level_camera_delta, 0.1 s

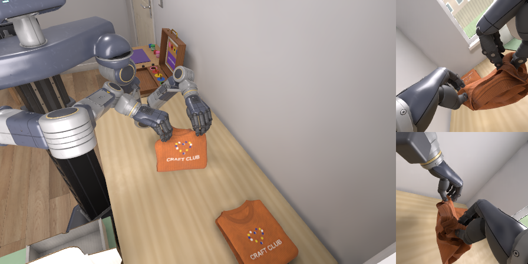R -92 583 618, 38 92 -9, 90 -39 -22, 7, tips 13 28 125, 21 49 125, 2 51 127, -13 48 122, -28 49 109. L 20 599 654, 16 90 -41, -35 44 83, 6, tips 16 -39 123, 21 -61 125, 4 -58 127, -13 -53 122, -28 -55 109. Base. Camera 828, 2 68 74, 100 -4 0

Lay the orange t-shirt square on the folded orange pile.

R499500501500500500493t504524492i499487495m502491495r500499500l500500500 L500500501500500500494t500486495i499509497m500510496r500499500l500499500 B504500472
